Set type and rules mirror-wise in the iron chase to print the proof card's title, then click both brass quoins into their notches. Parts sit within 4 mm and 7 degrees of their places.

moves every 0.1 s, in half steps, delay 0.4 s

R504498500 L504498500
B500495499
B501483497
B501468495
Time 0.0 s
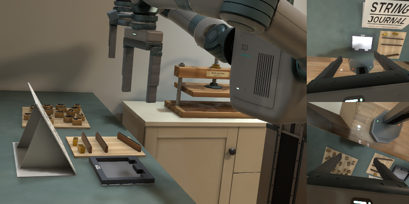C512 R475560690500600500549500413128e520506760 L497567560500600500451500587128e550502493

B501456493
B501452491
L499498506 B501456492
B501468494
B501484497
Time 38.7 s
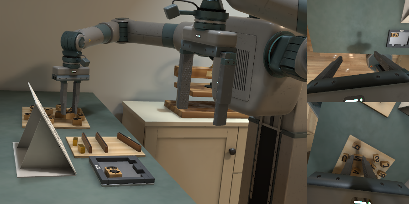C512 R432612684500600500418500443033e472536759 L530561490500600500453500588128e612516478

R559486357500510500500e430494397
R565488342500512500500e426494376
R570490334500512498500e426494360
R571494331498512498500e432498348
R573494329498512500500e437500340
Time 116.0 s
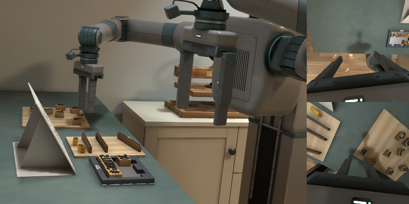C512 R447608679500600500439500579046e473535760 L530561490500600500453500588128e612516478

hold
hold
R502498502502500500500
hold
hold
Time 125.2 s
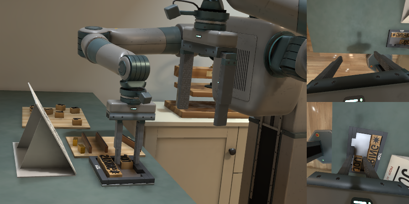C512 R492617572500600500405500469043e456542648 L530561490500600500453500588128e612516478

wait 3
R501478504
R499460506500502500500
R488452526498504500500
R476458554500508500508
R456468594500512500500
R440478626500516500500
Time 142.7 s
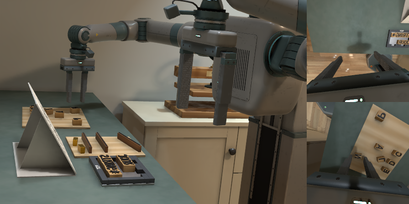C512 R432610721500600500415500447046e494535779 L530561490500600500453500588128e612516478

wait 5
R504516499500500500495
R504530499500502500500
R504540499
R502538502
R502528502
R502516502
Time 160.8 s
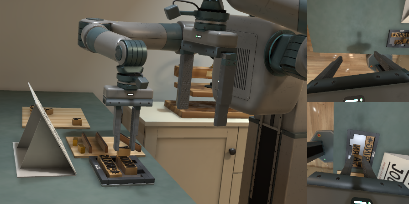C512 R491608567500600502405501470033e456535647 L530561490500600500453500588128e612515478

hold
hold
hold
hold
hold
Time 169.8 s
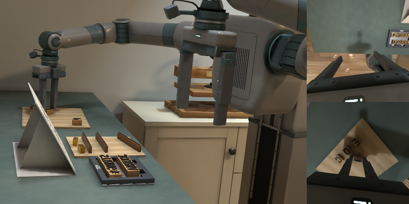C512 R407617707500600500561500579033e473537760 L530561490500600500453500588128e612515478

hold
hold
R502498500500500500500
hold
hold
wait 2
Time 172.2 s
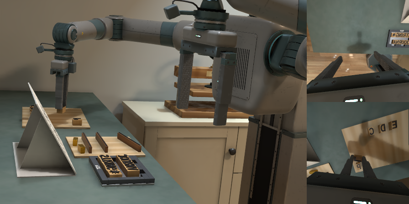C512 R427606672499600501510499599033e464534749 L530561490500600500453500588128e612515478

R602498335500422500500e451500338
R602498335498422500500e460496332
R602498335498422500500
R601498337498424498500
R601500337498424498500
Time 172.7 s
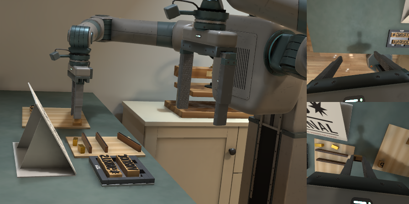C512 R446605640500600501459499591033e453534724 L530561490500600500453500588128e612515478

R599502337498424498500
R600502335498422500500
R600504335498422500500
R600504335498422500500e545500315
R601506337498424500500e558504321 Le494504499
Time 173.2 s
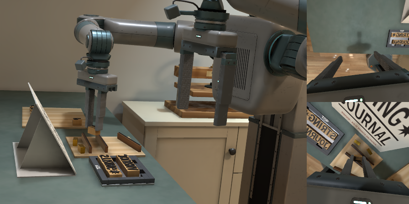C512 R465605608500600501419499559033e447534690 L530561490500600500453500588128e612515478

R597506340498424500500e567502330
R589506355498432500500
R576508375496440501500
R557508406496456501500
R539508435496468501500
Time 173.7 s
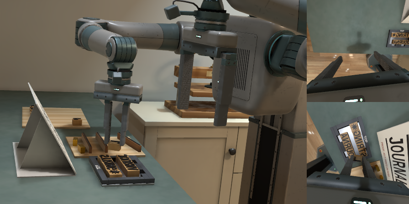C512 R484607576500600501401500510033e453535654 L530561490500600500453500588128e612516478

R521506464
R510502484
hold
hold
hold
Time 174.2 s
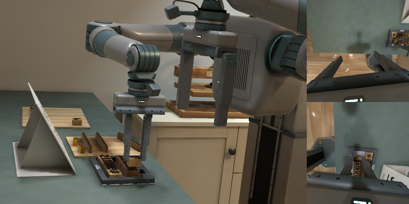C512 R499609552500600501404500472033e465536630 L531561490500600500453500588128e612516478

hold
hold
R499498504
R499498506
hold
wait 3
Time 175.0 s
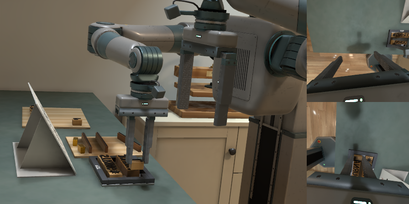C512 R500609550500600500405500469033e466536628 L530561490500600500453500588128e612516478

R500512502
R500524502
R501526504
R501520504
R499510508500500500500
R498504510
R498500510
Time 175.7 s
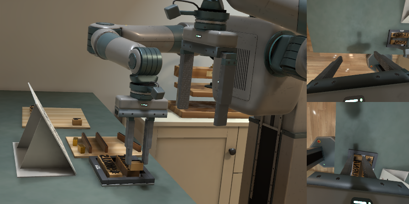C512 R499610550500600500405500469033e466537629 L530561490500600500453500588128e612516478

hold
R501500504
R502502502
R502508502
R500514502
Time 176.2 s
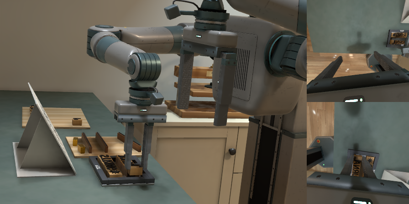C512 R499613551500600500405500469033e466539629 L530561490500600500453500588128e612516478

R500518502
R501518504
R503512504
R503506504
hold
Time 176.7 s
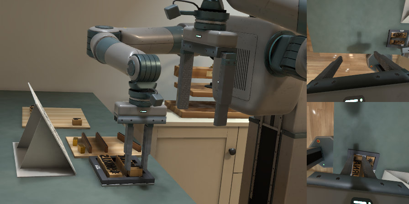C512 R499615551500600500405500469033e466540629 L530561490500600500453500588128e612516478

hold
hold
R500498502500500500510
R500498502500500500505
hold
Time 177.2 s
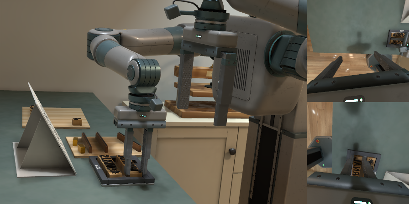C512 R499617551500600500405500469033e466541629 L530561490500600500453500588128e612516478

hold
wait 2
R500478502
R499460506
R492450526
R480452552500500500483
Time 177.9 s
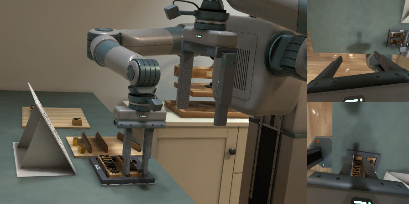C512 R499617551500600500405500469038e466541629 L530561490500600500453500588128e612516478

R463462589
R449472619
R439480647
R434484662
R429488671
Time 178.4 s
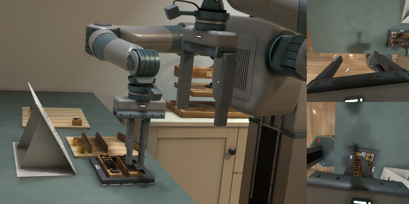C512 R497611555500600500405500469021e464538632 L531561490500600500453500588128e612516478

R427492675
R428496677502498500500
R429500675
R435506660e488498672
R444510638
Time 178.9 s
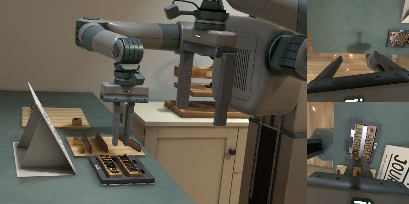C512 R485607583499600499405499469021e452535658 L530561490500600500453500588128e612516478

R457512604
R470512571
R484510543
hold
hold
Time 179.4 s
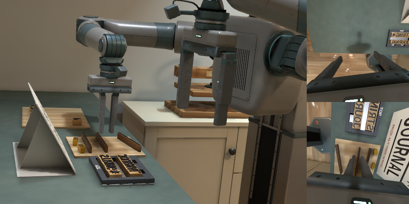C512 R472608613500600499405499468021e447535692 L530561490500600500453500588128e612516478

hold
hold
hold
hold
hold
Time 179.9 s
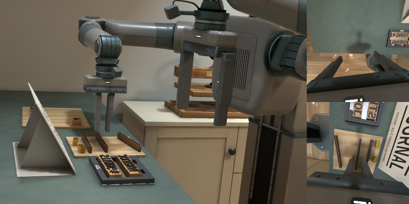C512 R469610620500600500405500468021e448536702 L530561490500600500453500588128e612516478

R502514502500502500495
R502530500
R502538502
R502534502
R500522502
R502512502
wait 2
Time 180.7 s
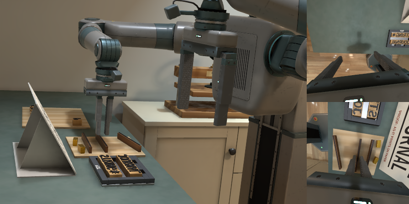C512 R470613620500600500405500469016e448538702 L530561490500600500453500588128e612516478

hold
R500500502500500498484
hold
hold
hold
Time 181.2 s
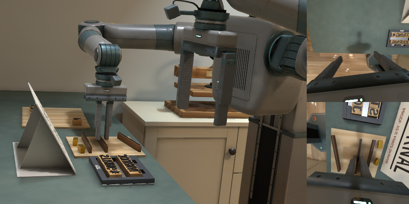C512 R470616620500600500405500469016e448540701 L530561490500600500453500588128e612516478

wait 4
R502500502
hold
hold
R502484502
R502468502
R502450498
R501444492
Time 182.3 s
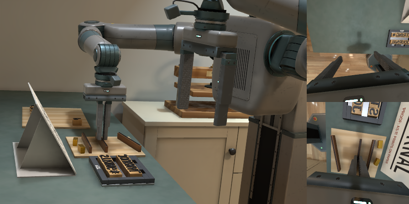C512 R470616620500600501405501469008e448540701 L530561490500600500453500588128e612516478

R502450471
R506464448e495474440
R511474411
R514482381
R516488352
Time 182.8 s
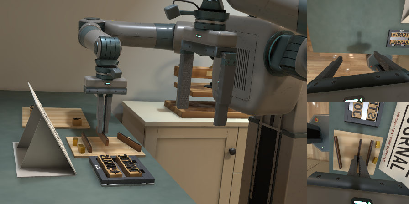C512 R470609619501600500405501469008e447537701 L530561490500600500453500588128e612516478

R518492336498500502500
R520498327
R520504327
R518508341
R516512364
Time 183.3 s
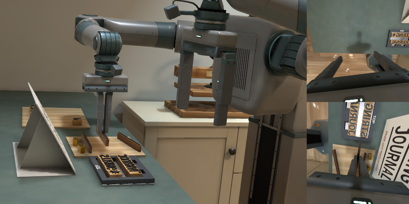C512 R471605599501600501405501469008e447533684 L530561490500600500453500588128e612516478

R513514397
R508516430
R504512463
R502506484
hold
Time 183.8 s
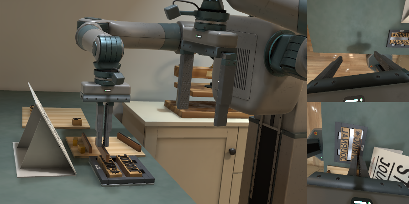C512 R475606568501600501405501469008e454535653 L530561490500600500453500588128e612516478

hold
hold
hold
hold
hold
R501512504
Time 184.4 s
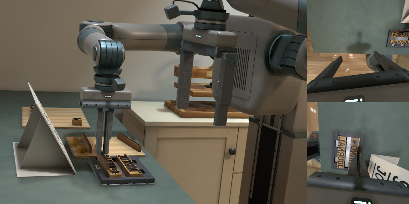C512 R475608561500600500405500469008e457536644 L530561490500600500453500588128e612516478

R501524504
R501526504
R501520504
R507510503
R511504506
R513500506
hold
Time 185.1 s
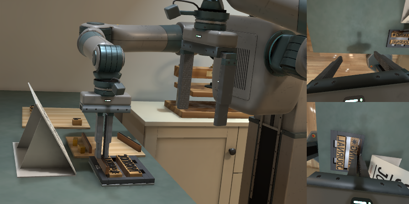C512 R475612561500600500405500469008e457538644 L530561490500600500453500588128e612516478

hold
R503502504
R503508504
R500514502
R500514502
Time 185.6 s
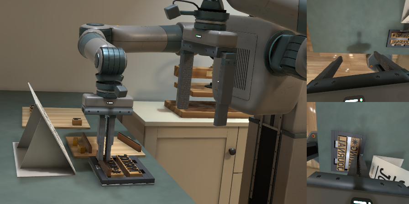C512 R477613562500600500405500469008e457539644 L530561490500600500453500588128e612516478

R500512502
hold
hold
hold
hold
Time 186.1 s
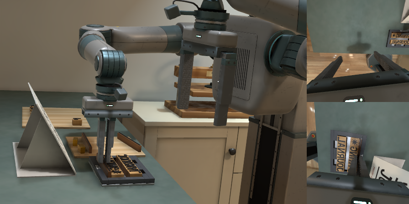C512 R477615562500600500405500469008e457540644 L530561490500600500453500588128e612516478

R503498504500500500510
R501498504500500500506
hold
hold
hold
hold
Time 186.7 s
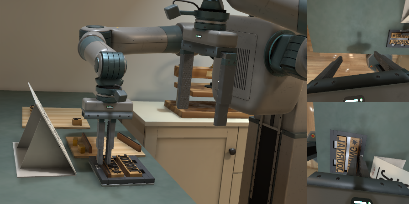C512 R477616562500600500405500469018e457541644 L530561490500600500453500588128e612516478

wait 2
R502478502
R501460506
R493448523
R483452551500500500507
R471462585
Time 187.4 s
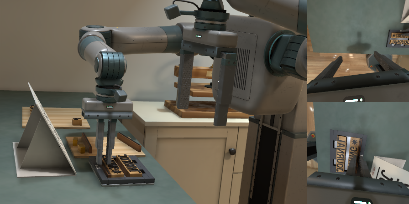C512 R477616562500600500405500469014e457541644 L530561490500600500453500588128e612516478

R461474615e460478609
R453482641500502498500
R447490656
R444496664
R444502666502502500500
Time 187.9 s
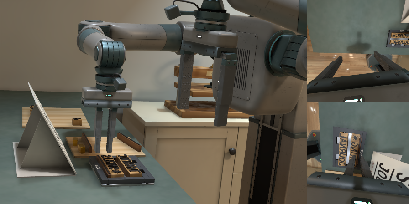C512 R475608567500600500405500469021e455536650 L531561490500600500453500588128e612516478

R450508653
R457512632502502500500
R469516600
R478516568
R488512540
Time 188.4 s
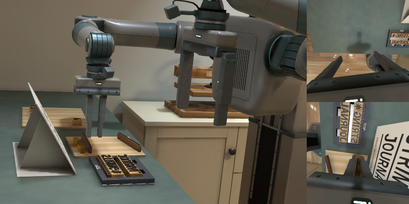C512 R465606596500600499405500470021e447534679 L530561490500600500453500588128e612516478

hold
hold
hold
hold
hold
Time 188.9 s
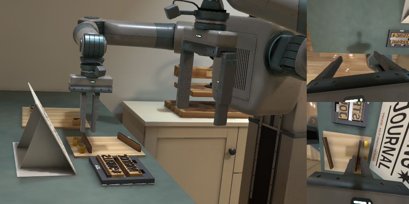C512 R459609614500600500404500471021e447536699 L530561490500600500453500588128e612516478

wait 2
R500514502500500500495
R500530502
R500538502
R500534502
R500522502e500508500
R502512502
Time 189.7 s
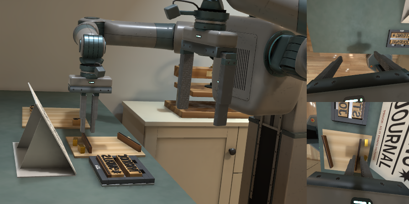C512 R458610615500600500404500471016e447536699 L530561490500600500453500588128e612516478

hold
hold
hold
R500498502498500500484
hold
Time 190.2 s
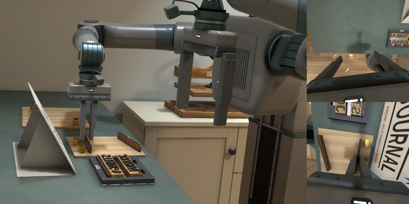C512 R458616615501600500404501471016e447539699 L530561490500600500453500588128e612516478

R501498504
hold
hold
hold
R500484502
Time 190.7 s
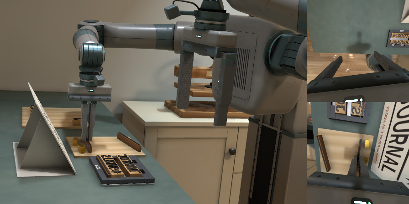C512 R458616615500600500404500471008e447539699 L530561490500600500453500588128e612516478

R500468502
R502450500
R507442493
R516450475
R530464455
R547476424
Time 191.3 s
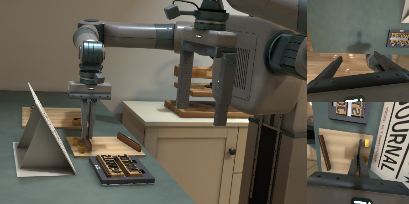C512 R458614615500600500404500471008e447538700 L530561490500600500453500588128e612516478

R563482397
R578486375500498500500e506492353
R586490361e518492337
R591498355
R591504355498498500500
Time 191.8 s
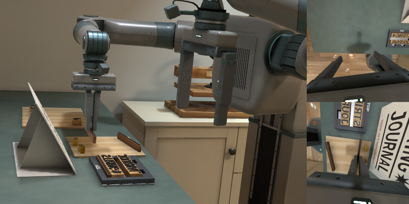C512 R463606608500600500404500471008e447534693 L530561490500600500453500588128e612516478

R585510368
R574512386498498500500
R556514415
R538514442
R521510468
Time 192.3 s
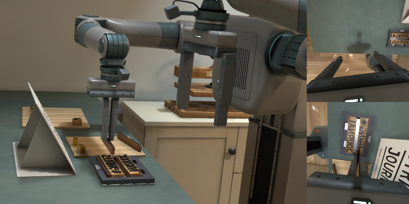C512 R479605580500600501405501470008e450533664 L530561490500600500453500588128e612516478

hold
hold
hold
hold
R502498502
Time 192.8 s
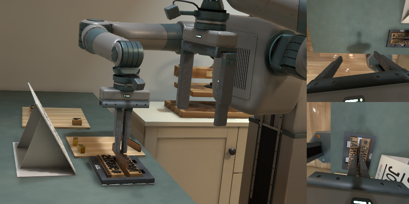C512 R488608566500600500405500469008e457535645 L530561490500600500453500588128e612516478

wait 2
R500510502
R500524502
R500534502
R502538502500500502500
R500530502
R500520502
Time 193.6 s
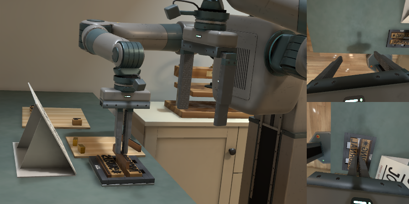C512 R488608565500600500405500469008e457536645 L530561490500600500453500588128e612516478

hold
hold
hold
hold
R500498502500500500510
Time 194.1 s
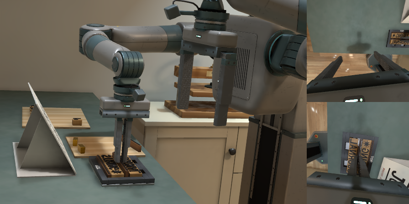C512 R488615565500600500405500469008e457540644 L530561490500600500453500588128e612516478

R500498502500500500506
hold
hold
hold
hold
R503480504
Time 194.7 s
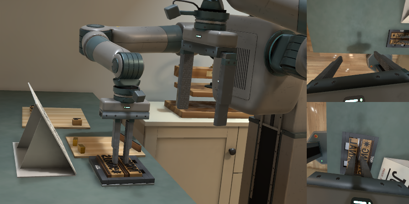C512 R488615565500600500405500469017e457540644 L530561490500600500453500588128e612516478

R503462508
R502450528498498500500
R503452558500494500507
R505462598500490500500
R506472633500486500500
R508482661500484498500
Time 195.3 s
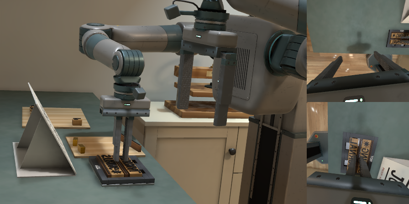C512 R488613565500600500405500469014e457539644 L530561490500600500453500588128e612516478

R509490681500482498500e462490649
R509498691502482498500
R511502693502480500500
R511508676502482500500
R509512654502484500500
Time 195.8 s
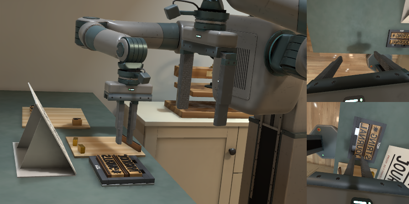C512 R489606586499600499407499462021e451534659 L530561490500600500453500588128e612516478

R508516616
R506518582504492497500
R505514548
hold
R502502510
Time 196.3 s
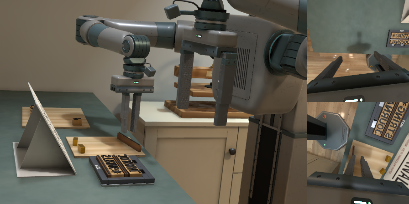C512 R490607619499600499413499451021e447534690 L530561490500600500453500588128e612516478

R501500504500500500500
hold
hold
hold
hold
hold
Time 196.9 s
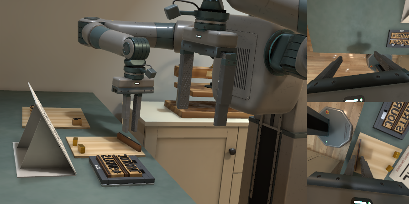C512 R491610627500600500414500449021e447536699 L530561490500600500453500588128e612516478

R503514504500500500495
R503530504
R503538504
R502534502e501520496
R502522502
hold
R500504502
hold
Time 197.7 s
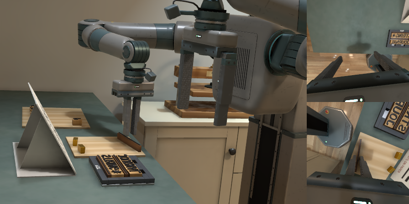C512 R491613627500600500414500449016e447539700 L530561490500600500453500588128e612516478

hold
R500500502500500500484
hold
hold
hold
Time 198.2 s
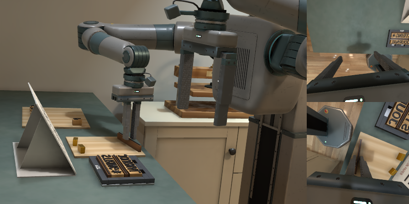C512 R491616627500600500414500449016e447540699 L530561490500600500453500588128e612516478

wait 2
R503482504
R502466502
R502450500
R501444492
R504452473500502500500
